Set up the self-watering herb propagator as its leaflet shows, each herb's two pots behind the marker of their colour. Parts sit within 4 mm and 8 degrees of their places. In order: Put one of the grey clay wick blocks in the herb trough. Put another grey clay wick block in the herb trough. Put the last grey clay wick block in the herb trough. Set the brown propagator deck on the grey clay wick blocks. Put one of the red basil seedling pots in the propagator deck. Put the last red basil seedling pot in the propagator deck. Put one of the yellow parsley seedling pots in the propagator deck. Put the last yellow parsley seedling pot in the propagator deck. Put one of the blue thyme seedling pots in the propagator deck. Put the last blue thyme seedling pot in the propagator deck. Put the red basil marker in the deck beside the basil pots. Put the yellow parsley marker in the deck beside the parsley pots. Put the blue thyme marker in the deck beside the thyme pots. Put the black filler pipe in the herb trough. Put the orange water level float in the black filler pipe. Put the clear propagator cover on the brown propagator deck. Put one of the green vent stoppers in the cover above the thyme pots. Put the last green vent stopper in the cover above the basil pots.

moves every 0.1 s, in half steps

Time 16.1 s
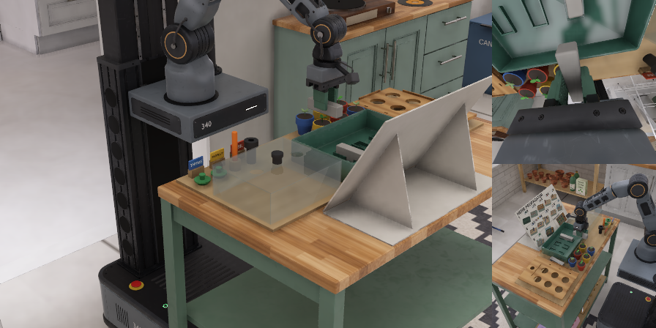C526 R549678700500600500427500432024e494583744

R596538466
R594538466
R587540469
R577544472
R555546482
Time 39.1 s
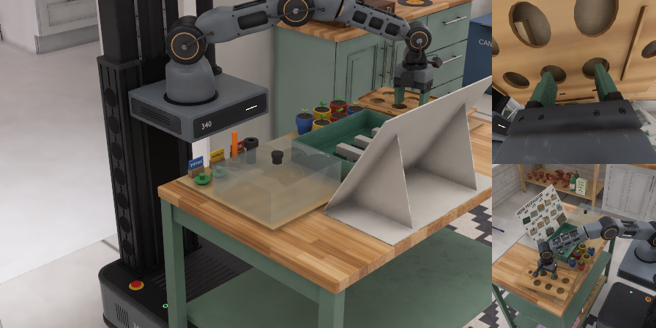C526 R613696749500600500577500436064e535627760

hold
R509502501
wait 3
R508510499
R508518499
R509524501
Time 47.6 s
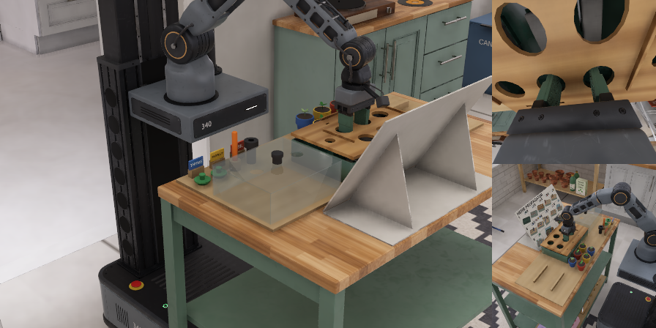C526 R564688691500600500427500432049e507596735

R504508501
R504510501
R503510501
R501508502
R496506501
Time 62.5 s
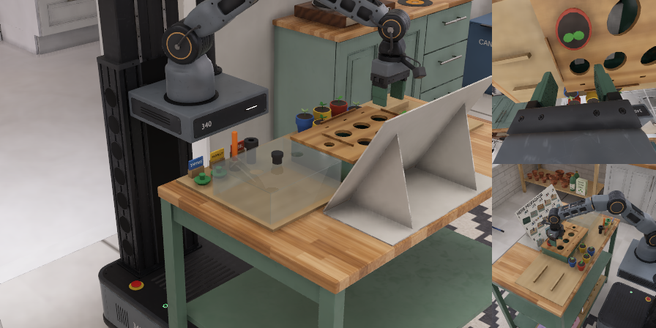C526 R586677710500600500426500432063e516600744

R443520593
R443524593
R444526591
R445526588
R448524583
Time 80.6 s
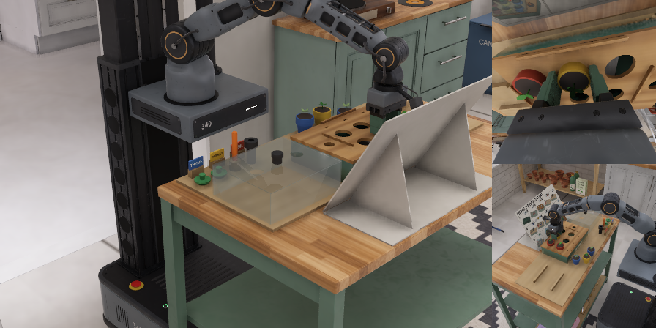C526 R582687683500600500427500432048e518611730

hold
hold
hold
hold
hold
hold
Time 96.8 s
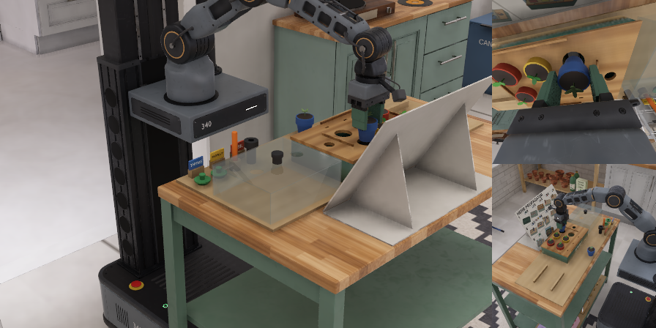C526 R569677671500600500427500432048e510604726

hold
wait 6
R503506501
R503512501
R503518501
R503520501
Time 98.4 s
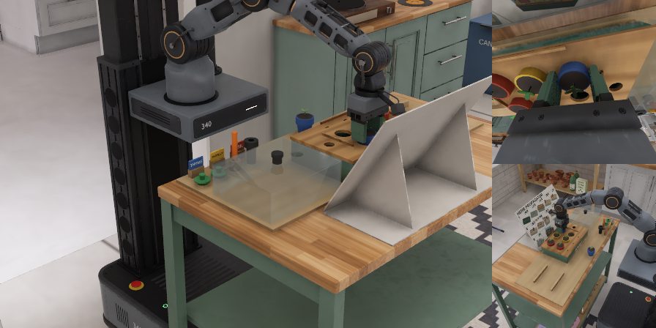C526 R569686671500600500427500432048e511607725

R503510501
R503506501
hold
hold
R503502501500500500512
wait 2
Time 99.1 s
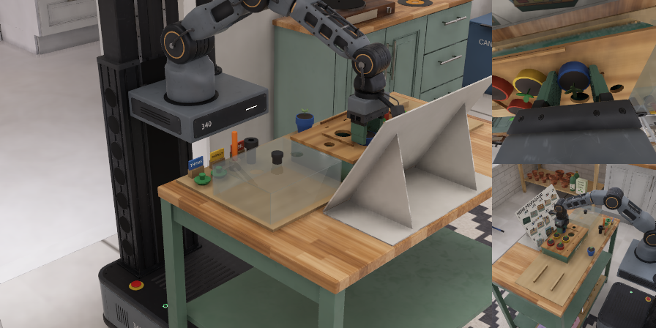C526 R569687671500600500427501432048e512607725

hold
hold
hold
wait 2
R503492501
R503478501
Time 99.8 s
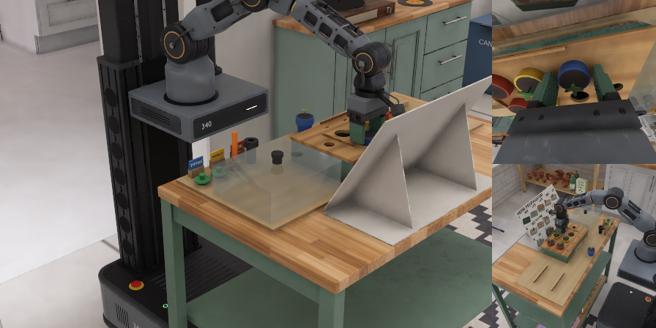C526 R569685671501600500427501432060e511607725

R501464504
R496458512
R481464532
R468476555500500500506
R456488576
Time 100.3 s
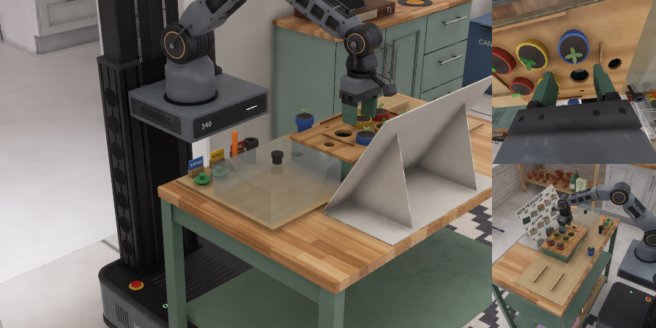C526 R565677678501600500427501432060e506597731

R448498589501500502500
R443506595
R443512595
R443516595
R443518595
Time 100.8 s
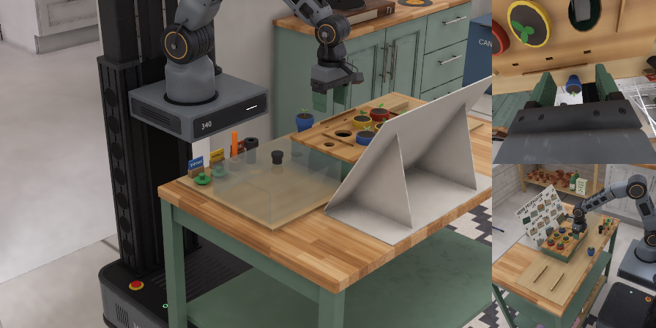C526 R548678705501600500427500432066e494583745

R446520592
R450524584
R460526568
R471526552
R484524533
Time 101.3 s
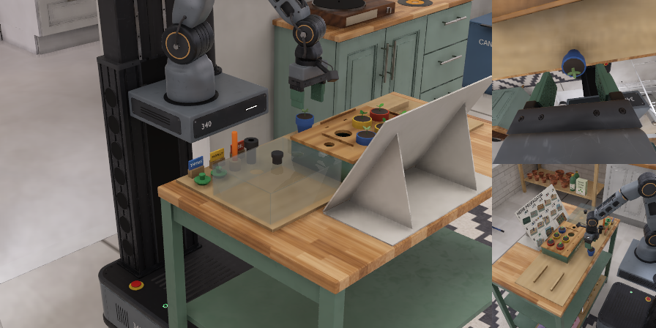C526 R536684723500600500427500432066e485577754

R493520517
R498514507
hold
hold
hold
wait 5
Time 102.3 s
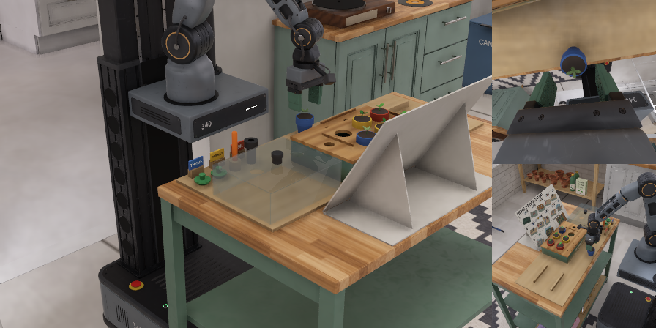C526 R536686724500600500427500432066e486577754

R504516501
R504530501
R503536501
R503534503
R503530503
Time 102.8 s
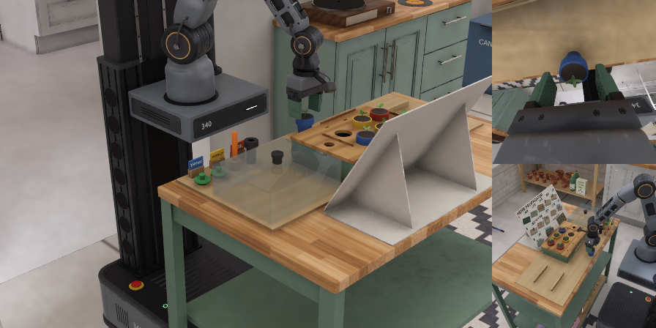C526 R536691724500600500427500432066e490579752

R503528501500500500460
R503520501500500500460
R503514501500500500460
hold
hold
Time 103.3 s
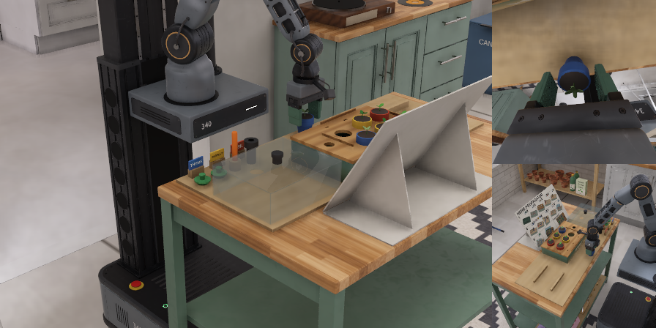C526 R536696724500600500427501432059e493580751

R503502501500500500460
R503502501500500500460
R503502501500500500490
R503502501501500502490
R503502501501500502490
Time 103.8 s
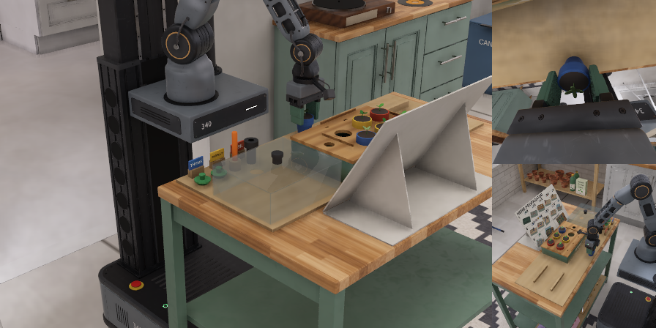C526 R536696724500600501427500432048e493580751

hold
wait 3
R503494501
R503480501
R505458496
R509440489
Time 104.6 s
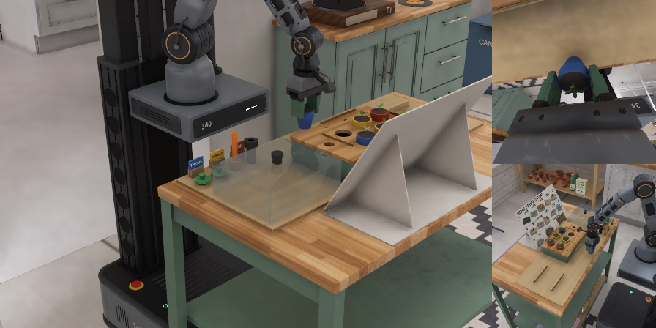C526 R536689723500600501427501432048e489579752

R518432473
R527432455
R540446436
R547462421
R550480411
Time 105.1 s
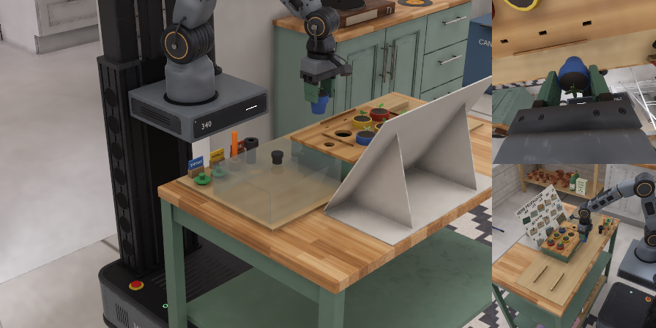C526 R545674708500600501427501432048e488579750

R550490411
R549498414
R545504421
R538512437
R528518453
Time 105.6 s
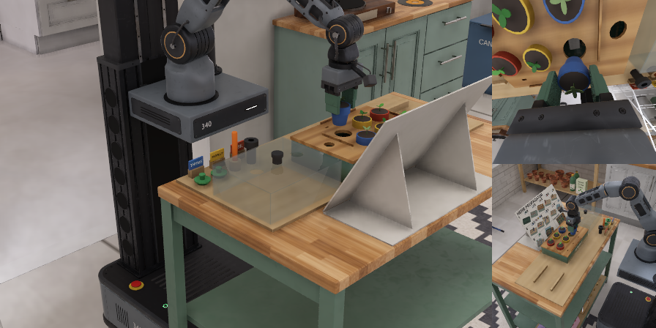C526 R555675687500600501427501432048e498588738

R518522473
R509520490
R504512499
R503506501
hold
hold
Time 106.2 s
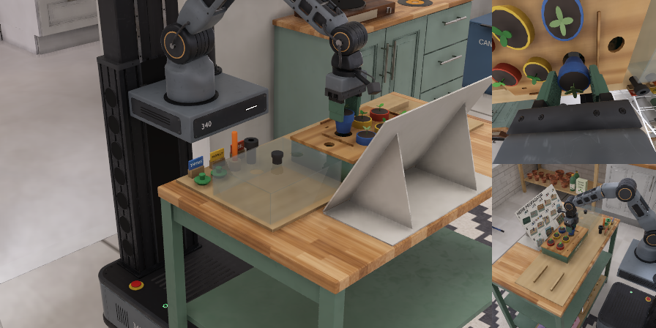C526 R557678684500600501427500432048e501591735

hold
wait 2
R503506501
R503510501
R503516501
R503522501
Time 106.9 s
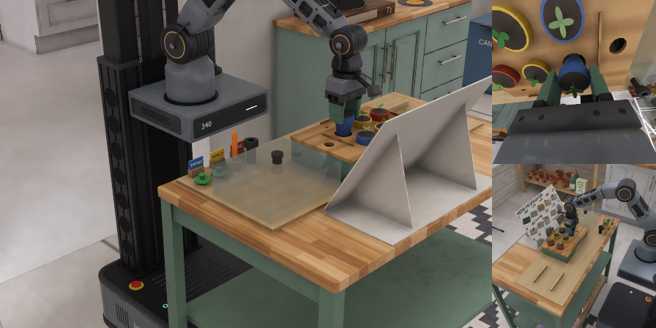C526 R557680684500600501427501432048e501591735

R503528501
R503532501
R503530501
R503524501
R502516499
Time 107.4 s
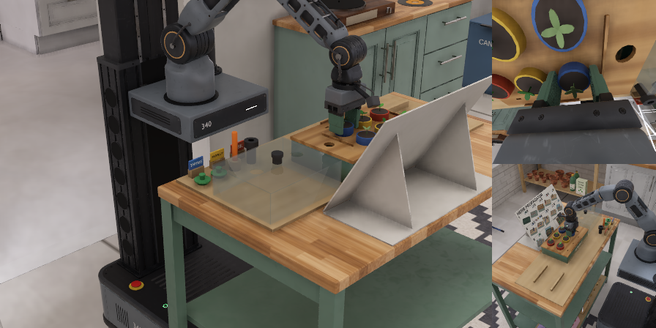C526 R557686685500600501427500432048e503594733

R502510499
hold
hold
R503504501500500500512
hold
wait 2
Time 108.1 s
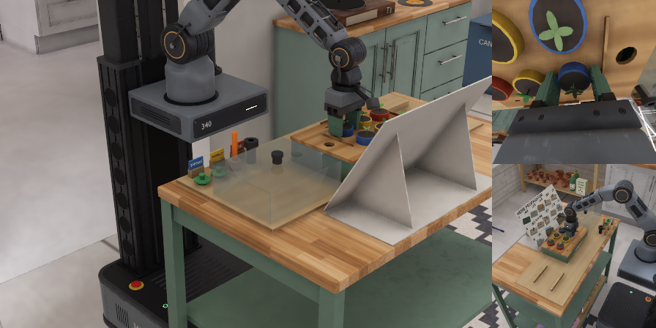C526 R557687684500600501427501432057e504594733

R503502501
hold
hold
hold
R503492501
R503480501
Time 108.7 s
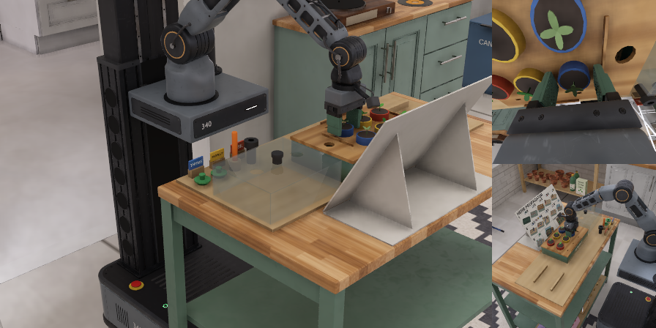C526 R557685684500600501427501432060e503594733

R500464500
R494454500
R473454501
R450464502
R425476502
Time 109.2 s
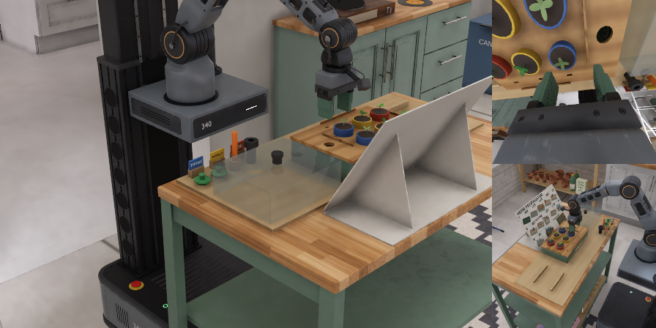C526 R549674684501600501427501432060e497587736

R408488501
R399496502
R398500503
R398504503
R398504503
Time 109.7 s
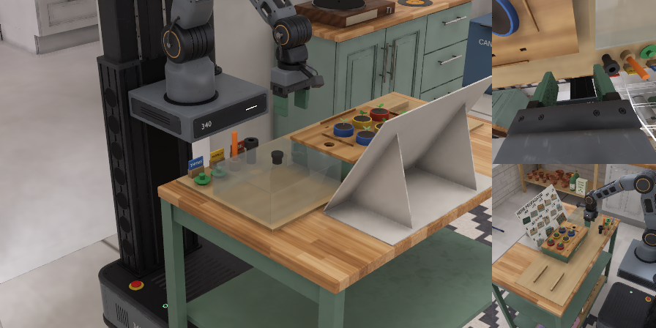C526 R521673685501600501427501432060e481578743

R397504501
R399504502
R403516501
R412530502
R433548501
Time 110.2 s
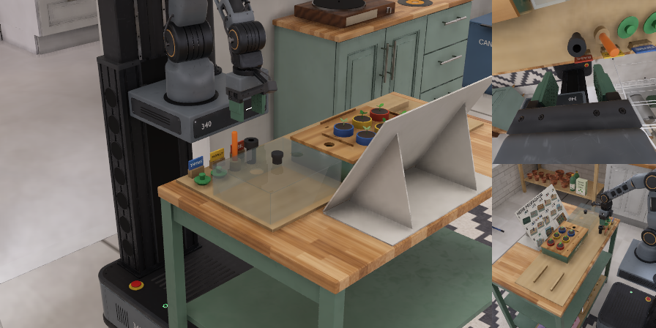C526 R497676685501600501427501432060e470574748

R454562501
R477564501
R494558502
R503542501
R503526501
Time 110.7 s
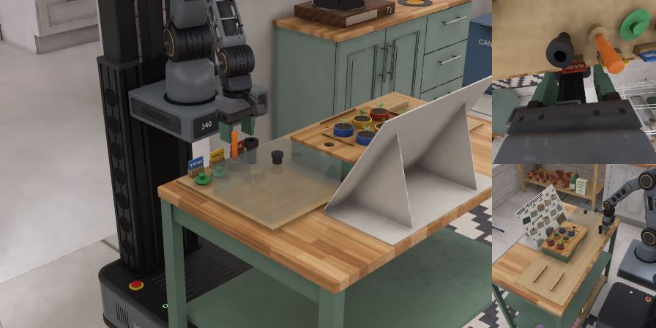C526 R490690685500600501427501432060e472577740

R503512501
hold
hold
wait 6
R503510503
R504520505
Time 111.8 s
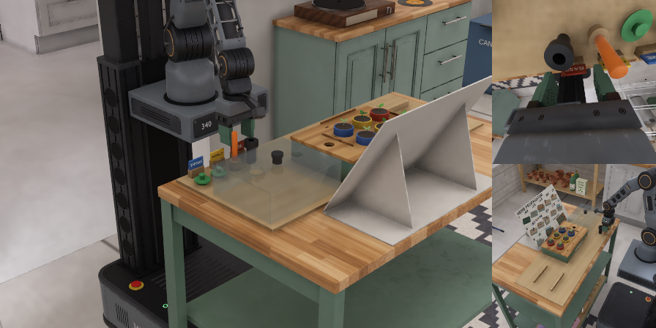C526 R490692685500600500427500432060e472578739

R503528503
R503528503498500501460
R503522501498500501460
R503516501500500500460
hold
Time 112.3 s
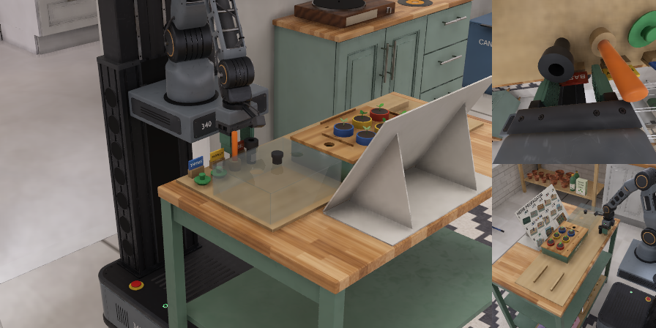C526 R490698685500600500427500432051e474579735

R505504503501500502460
R505502503501500502460
R503502503500500500490
R503502501500500500490
R503502501500500500490
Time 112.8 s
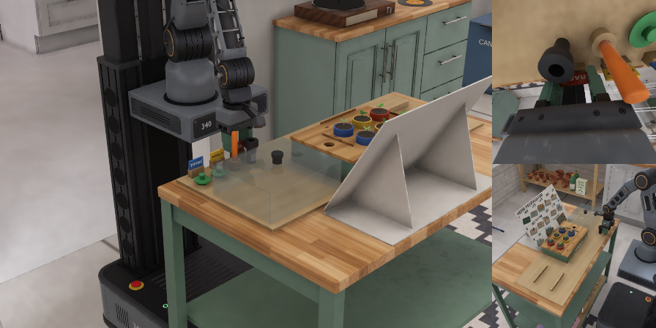C526 R490698685500600500427500432043e474580735

hold
hold
hold
hold
R503492501
R503478501
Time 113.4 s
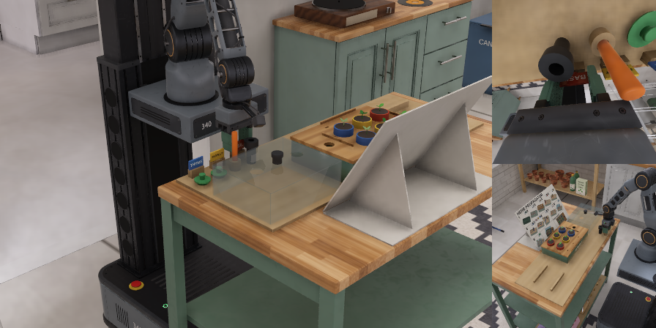C526 R490697685500600500427500432043e474579735

R503458501
R505442503
R518440509
R535446516
R561458526
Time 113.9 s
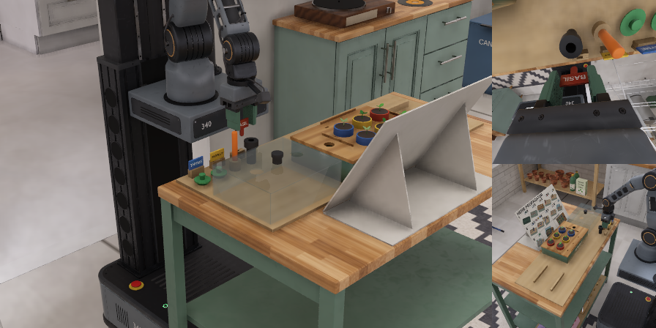C526 R495682687500600500427500432043e470575746

R583468533
R598478541
R603488543
R603496543
R605500543
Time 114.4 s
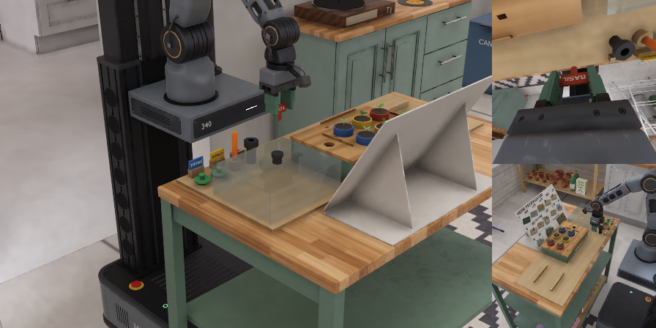C526 R520677697500600500427500432043e476575749

R605502543
R605502543500500500500
R605504543
R605504543
R604504541
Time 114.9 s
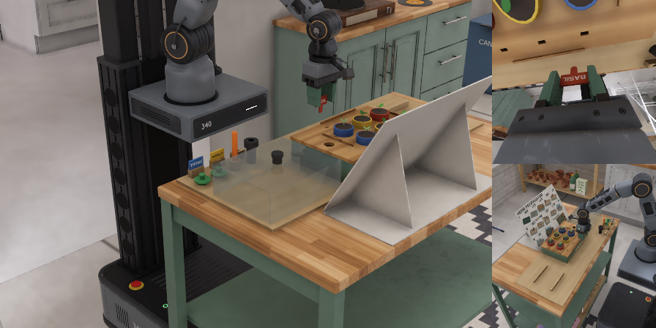C526 R547677708500600500427500432043e490580748

R603506542
R600508540
R592510537
R578512531
R561514524
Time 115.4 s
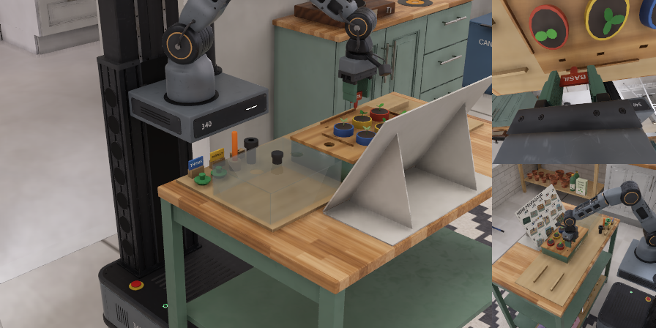C526 R570678718500600500427500432043e504588749

R539514514
R522514508
R511510503
hold
hold
hold
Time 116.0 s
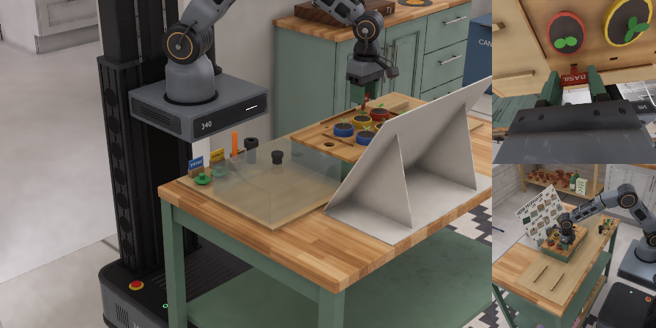C526 R574680719500600500427500432043e508591749

hold
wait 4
R503506501
R503510501
R503512501
R504512501
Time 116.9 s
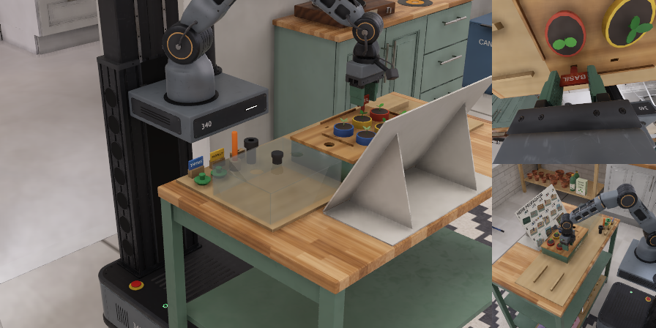C526 R574681719500600500427500432043e509591749

R504512501
R504512501
R503508501
hold
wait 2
R503504501
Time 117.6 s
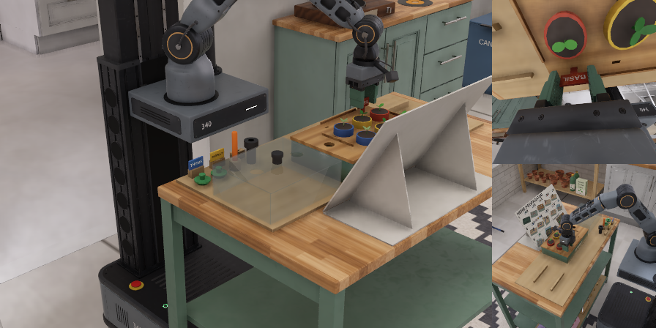C526 R574683719500600500427500432043e509592748

R503514501
R502524499
R502524499
R503516501
hold
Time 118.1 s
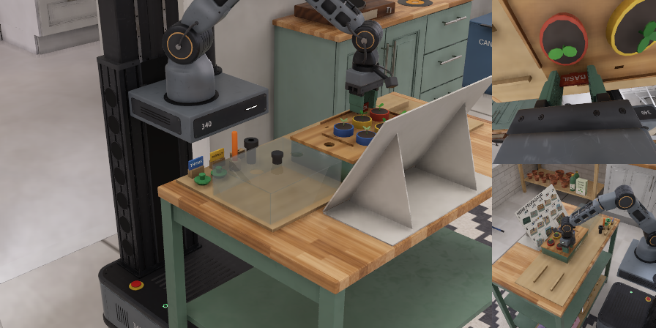C526 R574687719500600500427500432043e511593748

R504504501
hold
hold
R503504501500500500511
hold
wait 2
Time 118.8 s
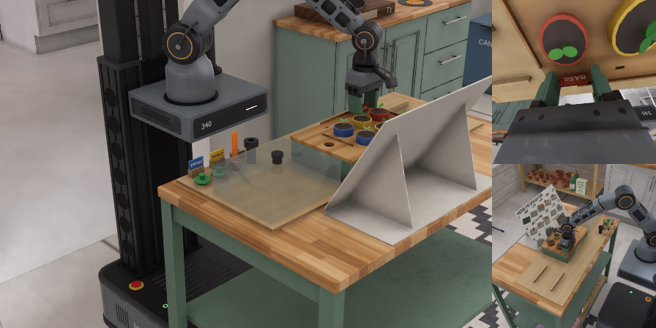C526 R574687719500600500427500432054e511593748

hold
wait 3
R503492501
R503480501
R503464501
R497456499
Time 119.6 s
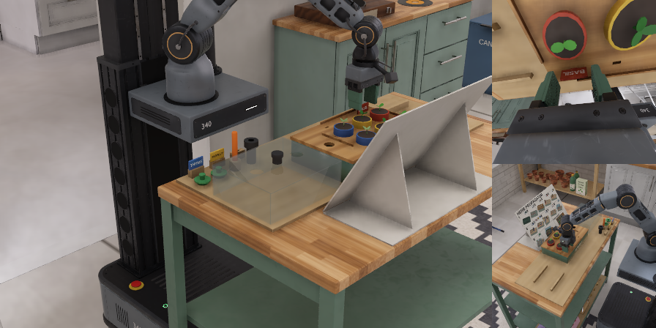C526 R573682719500600500427500432054e509591748

R482458491
R462466481501500502506
R439476468
R419484460
R409490457
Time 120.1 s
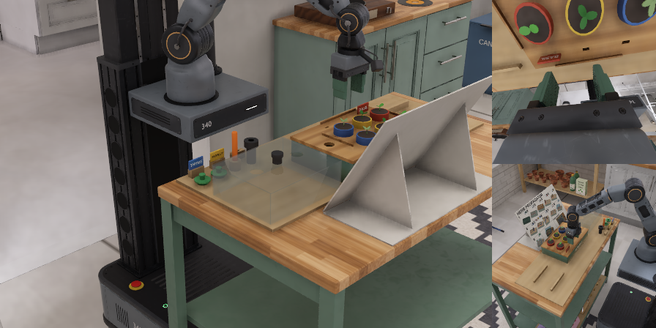C526 R560673713500600501427501432060e498584749

R407496455
R406500453
R406504453
R407504455
R407504455
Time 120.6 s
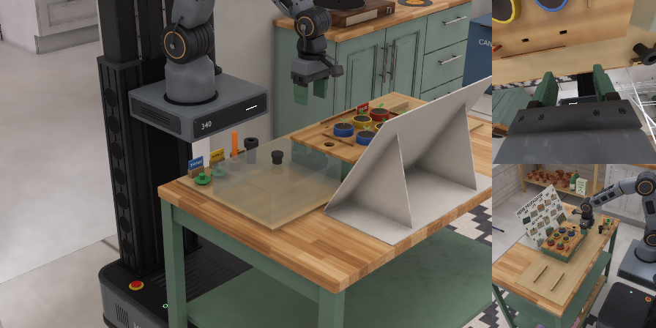C526 R535673701500600501427501432060e483577748

R406504453
R406504453
R407504455
R405506456
R406508453
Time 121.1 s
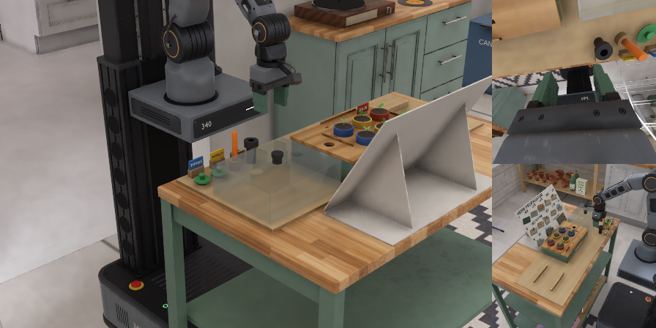C526 R509673688500600501427501432060e473575749

R406512453
R409520455
R412530458
R423544460
R437556468
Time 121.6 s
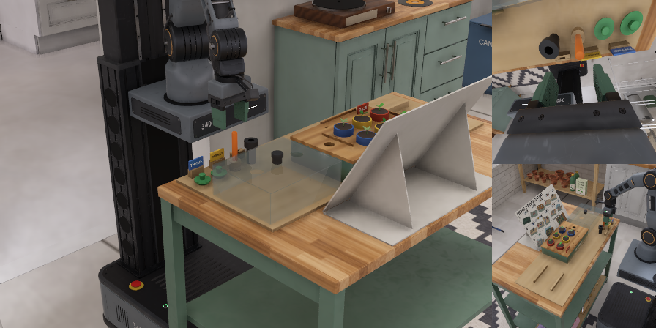C526 R484679677500600501427501432060e468576743

R459560480
R477556489
R492542494
R499526498
R503514501
